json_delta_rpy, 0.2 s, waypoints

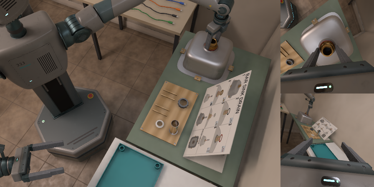R 564 -85 243, 33 93 -14, 88 -25 41, 128. L 396 855 143, 0 0 -100, -14 99 0, 70. Base. Camera 967 53 1194, -43 25 -87, 54 84 -2

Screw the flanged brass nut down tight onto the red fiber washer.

{"right": {"position": {"x": 0.0, "y": 0.2, "z": -0.1}, "rotation": {"roll": 0.0, "pitch": 0.1, "yaw": 0.0}}, "left": {"position": {"x": -0.1, "y": -0.4, "z": -0.2}, "rotation": {"roll": 0.1, "pitch": -0.1, "yaw": 2.7}}, "base": {"forward": 0.0, "left": -0.1, "turn_left": 0.0}}
